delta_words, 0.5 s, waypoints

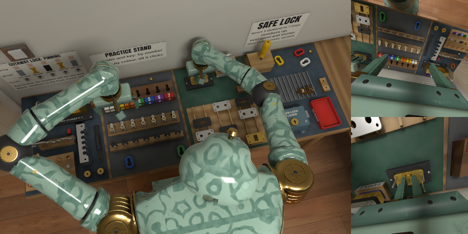R 99 1220 652, 2 100 1, -98 2 -21, 14. L -191 957 400, 1 100 1, -98 1 -20, 110. Base. Camera 1258, 0 93 36, 100 0 0

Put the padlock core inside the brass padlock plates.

R right 0 open 15 L right 0 B500500500
